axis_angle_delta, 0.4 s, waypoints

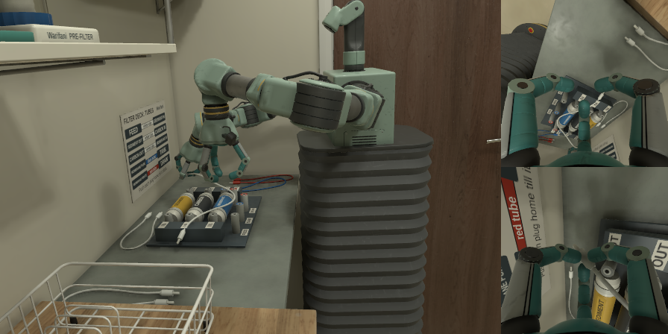R 625 -147 112, 45 -23 -86, -70 50 -50, 13, tips 0 -14 131, 13 6 131, -13 7 131. L 407 376 255, 0 0 -100, 57 82 0, 32, tips 0 24 133, 21 -12 133, -21 -12 133. Base. Camera 269 1345 552, 7 -96 -27, -100 -5 -6

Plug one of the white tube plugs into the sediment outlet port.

right position: -0.7 0.9 2.5; rotation: 0.88 0.30 -0.38 20.3; gripper: 0.0; thumb: 0.0 0.0 0.0; index: -1.1 -0.1 -0.8; middle: 1.0 -0.2 -0.6
left position: 0.0 0.0 0.0; thumb: 0.0 0.0 0.0; index: 0.0 0.0 0.0; middle: 0.0 0.0 0.0
base: 0.0 0.0 0.0
